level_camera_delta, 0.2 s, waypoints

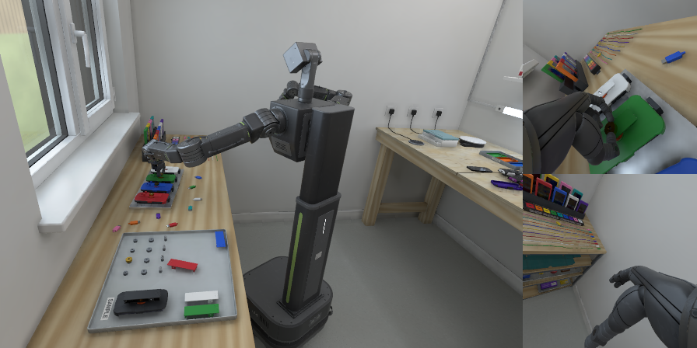R 127 442 1837, 1 100 0, -66 0 75, 81, tips 13 -11 103, 20 90 104, 5 89 105, -8 34 55, -18 33 50. L -446 680 1384, -1 100 0, 14 0 -99, 7, tips 11 -25 91, 20 -52 92, 6 -38 60, -8 -34 55, -18 -33 49. Base. Camera 1525, 3 42 91, 100 -8 0

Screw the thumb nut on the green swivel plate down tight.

R500500499500500500499t500500500m500500500r500500499l500500499 L500500500500500500496t495499500i505501500m500500499r500500499l500500500 B500500500
